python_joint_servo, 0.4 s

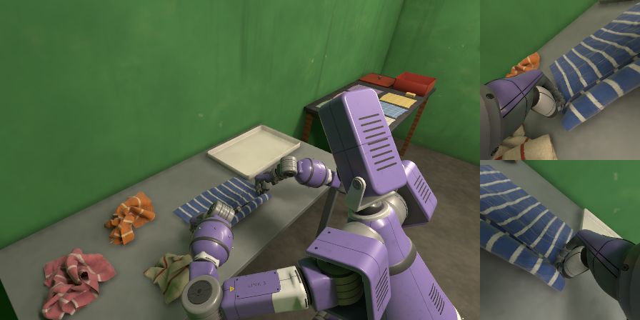R joints 74 42 -43 112 33 -87 48, 558 -175 862, 0 0 -100, 100 -3 0, 0, tips 15 48 121, 21 55 125, 4 56 124, -13 52 122. L joints 99 51 -77 110 44 -71 62, 566 169 862, 1 0 -100, -100 3 -1, 0, tips 14 -50 120, 21 -55 125, 5 -51 123, -12 -51 122. Torso joints 370. Base. Camera 5 653 1702, 53 -64 -56, -75 -66 5
right.servo_j([1.288, 0.727, -0.758, 1.959, 0.578, -1.513, 0.841])
right.gripper.move(0.000)
right.move_thumb(0.015, 0.048, 0.121)
right.move_index(0.021, 0.055, 0.125)
right.move_middle(0.004, 0.056, 0.124)
right.move_ring(-0.013, 0.052, 0.122)
left.servo_j([1.732, 0.888, -1.345, 1.925, 0.765, -1.235, 1.075])
left.gripper.move(0.000)
left.move_thumb(0.014, -0.050, 0.120)
left.move_index(0.021, -0.055, 0.125)
left.move_middle(0.005, -0.051, 0.123)
left.move_ring(-0.012, -0.051, 0.122)
torso.move(0.370)
base.move(0.000, 0.000, 0.000)

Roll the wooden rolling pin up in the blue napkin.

right.servo_j([1.271, 0.748, -0.767, 1.992, 0.573, -1.508, 0.864])
right.move_thumb(0.016, 0.054, 0.118)
right.move_index(0.021, 0.049, 0.122)
right.move_middle(0.004, 0.053, 0.123)
left.servo_j([1.715, 0.903, -1.348, 1.961, 0.745, -1.240, 1.097])
left.move_thumb(0.018, -0.064, 0.112)
left.move_index(0.020, -0.042, 0.119)
left.move_middle(0.005, -0.047, 0.121)
